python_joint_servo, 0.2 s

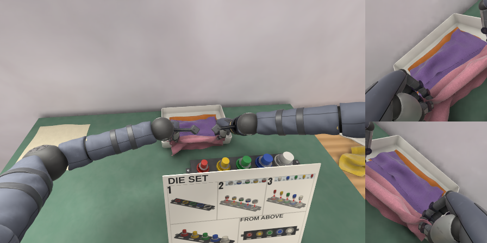R joints 89 41 -123 100 41 -36 79, 564 -163 71, -4 7 -100, 98 22 -2, 0, tips 18 46 122, 21 57 126, 4 51 124, -13 49 122, -28 51 109. L joints 56 25 -79 97 27 -72 72, 548 29 72, -3 -7 -100, -100 6 3, 0, tips 17 -45 122, 21 -56 126, 2 -48 125, -13 -47 122, -28 -49 109. Torso joints 803. Base. Head 0 48. Camera 129 0 662, 67 0 -74, 0 -100 0
right.servo_j([1.559, 0.717, -2.153, 1.740, 0.720, -0.634, 1.385])
right.gripper.move(0.000)
right.move_thumb(0.018, 0.046, 0.122)
right.move_index(0.021, 0.057, 0.126)
right.move_middle(0.004, 0.051, 0.124)
right.move_ring(-0.013, 0.049, 0.122)
right.move_little(-0.028, 0.051, 0.109)
left.servo_j([0.970, 0.439, -1.378, 1.698, 0.470, -1.265, 1.265])
left.gripper.move(0.000)
left.move_thumb(0.017, -0.045, 0.122)
left.move_index(0.021, -0.056, 0.126)
left.move_middle(0.002, -0.048, 0.125)
left.move_ring(-0.013, -0.047, 0.122)
left.move_little(-0.028, -0.049, 0.109)
torso.move(0.803)
base.move(0.000, 0.000, 0.000)
head.move(0.000, 0.839)

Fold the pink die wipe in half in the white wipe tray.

right.servo_j([1.560, 0.718, -2.153, 1.741, 0.721, -0.635, 1.385])
right.move_thumb(0.020, 0.072, 0.107)
right.move_index(0.020, 0.035, 0.117)
right.move_middle(0.005, 0.046, 0.121)
right.move_ring(-0.013, 0.050, 0.122)
right.move_little(-0.028, 0.052, 0.109)
left.move_thumb(0.020, -0.073, 0.107)
left.move_index(0.020, -0.036, 0.117)
left.move_middle(0.005, -0.040, 0.120)
left.move_ring(-0.013, -0.048, 0.122)
left.move_little(-0.028, -0.050, 0.109)
